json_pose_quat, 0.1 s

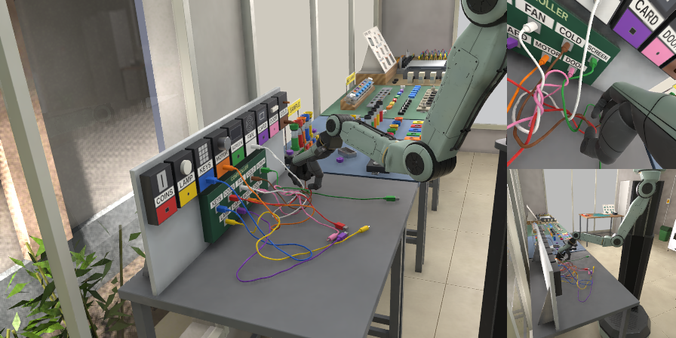R 256 -579 895, 2 1 -100, 48 -88 0, 10, tips 22 35 128, 24 76 130, 8 53 89, -13 48 79. Base. Camera 825 767 1550, -26 -89 -36, -95 31 -8
{"arm": {"position": [0.256, -0.579, 0.895], "rotation": [0.004, -0.969, -0.246, -0.012], "gripper": 0.010, "thumb": [0.022, 0.035, 0.128], "index": [0.024, 0.076, 0.130], "middle": [0.008, 0.053, 0.089], "ring": [-0.013, 0.048, 0.079]}, "base": [0.000, 0.000, 0.000]}

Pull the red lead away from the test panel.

{"arm": {"position": [0.257, -0.578, 0.881], "rotation": [0.002, -0.969, -0.246, -0.004], "thumb": [0.022, 0.035, 0.129], "index": [0.023, 0.076, 0.130], "middle": [0.008, 0.052, 0.090], "ring": [-0.013, 0.048, 0.080]}}
